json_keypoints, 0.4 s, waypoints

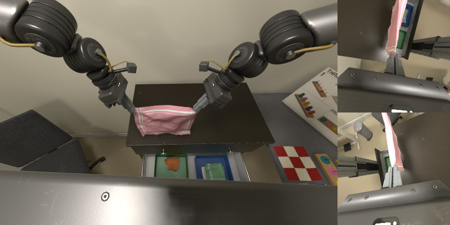R 402 -92 658, -15 50 -85, 99 6 -13, 2. L 385 151 660, -11 -35 -93, -99 -6 14, 2. Base. Camera 120 3 1051, 54 2 -84, 4 -100 0
{"right": {"points": [419.4, -151.3, 760.6, 390.9, -92.3, 659.5, 412.3, -90.9, 656.6]}, "left": {"points": [398.3, 193.6, 771.8, 374.5, 150.8, 661.7, 395.9, 152.1, 658.7]}, "base": [0.0, 0.0, 0.000]}

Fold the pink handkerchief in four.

{"right": {"points": [401.8, -152.7, 756.7, 364.5, -94.9, 657.9, 384.4, -93.6, 653.2]}, "left": {"points": [381.9, 192.9, 768.0, 349.3, 149.7, 660.4, 368.8, 151.0, 655.9]}, "base": [0.2, 0.0, 0.000]}
